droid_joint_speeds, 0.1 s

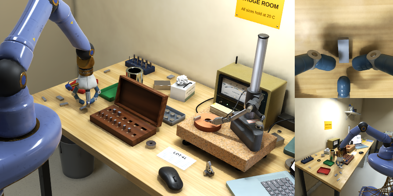R joints -35 59 -14 90 22 34 -49, 516 218 14, 0 0 -100, 53 85 0, 25, tips 0 -20 133, 18 10 133, -18 10 132. Torso joints 572. Base. Camera -467 -1067 942, 64 60 -48, 70 -71 3

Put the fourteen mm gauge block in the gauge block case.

[0.01, 0.09, 0.04, -0.01, 0.01, -0.08, 0.00, 0.82, 0.000, 0.000, 0.000, 0.000, 0.000, 0.000, 0.000, 0.000, 0.000, 0.000, 0.000, 0.000, 0.00]
